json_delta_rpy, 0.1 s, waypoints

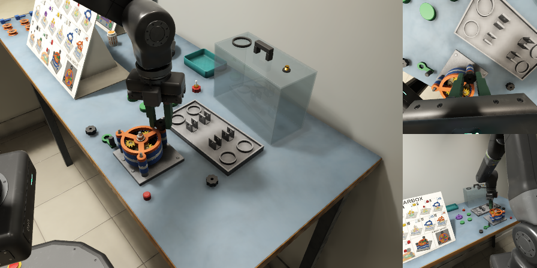R 487 20 87, 0 0 -100, 89 -46 0, 25. Base. Camera 407 -542 567, 22 70 -68, 95 -31 -1

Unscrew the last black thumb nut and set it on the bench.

{"arm": {"rotation": {"roll": 0.1, "pitch": 0.0, "yaw": 41.3}, "grip": 0.00}, "base": {"forward": -0.5, "left": 0.0, "turn_left": 0.0}}
